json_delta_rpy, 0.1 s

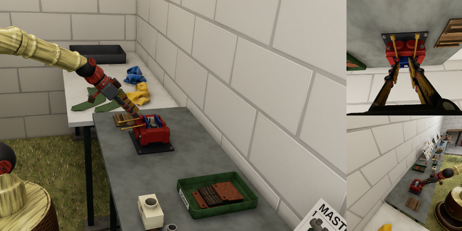R 490 -280 156, 42 -53 -74, 78 62 0, 28. Base. Camera -655 -839 757, 86 29 -43, 35 -93 7

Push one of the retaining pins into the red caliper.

{"arm": {"position": {"x": -14.1, "y": 13.9, "z": -2.8}, "rotation": {"roll": -3.0, "pitch": -2.3, "yaw": 0.1}}}
